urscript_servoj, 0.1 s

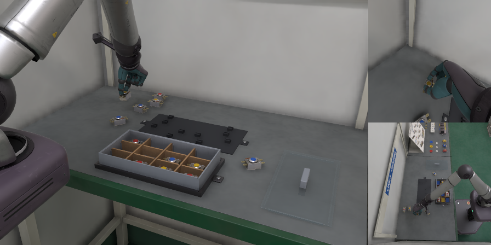R joints 21 49 29 94 6 5 -10, 649 87 78, -1 34 -94, 100 4 0, 7, tips 15 34 124, 16 68 125, 7 45 64, -10 43 57, -22 41 51. Torso joints 690. Camera -325 -510 501, 84 33 -43, 37 -93 0
servoj([0.3692, 0.8577, 0.5100, 1.6412, 0.1077, 0.0830, -0.1711])
rq_move(235)
set_thumb([0.015, 0.034, 0.124])
set_index([0.016, 0.068, 0.125])
set_middle([0.007, 0.045, 0.064])
set_ring([-0.010, 0.043, 0.057])
set_little([-0.022, 0.041, 0.051])
set_torso([0.690])

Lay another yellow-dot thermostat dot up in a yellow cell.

servoj([0.6409, 0.9056, 0.7601, 1.6886, -0.0139, 0.2189, -0.3857])
rq_move(255)
set_thumb([0.016, 0.043, 0.121])
set_index([0.017, 0.059, 0.123])
set_middle([0.007, 0.045, 0.063])
set_ring([-0.011, 0.043, 0.056])
set_little([-0.021, 0.040, 0.052])
